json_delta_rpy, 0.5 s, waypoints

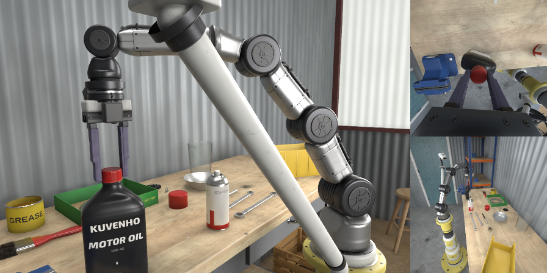R 301 410 222, 1 0 -100, -19 -98 0, 39. Camera -191 669 362, 68 -72 -14, -73 -68 -2

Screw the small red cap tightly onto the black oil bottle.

{"arm": {"position": {"x": 0.5, "y": 0.4, "z": -9.0}, "rotation": {"roll": 0.1, "pitch": 0.4, "yaw": -62.9}, "grip": 0.00}}
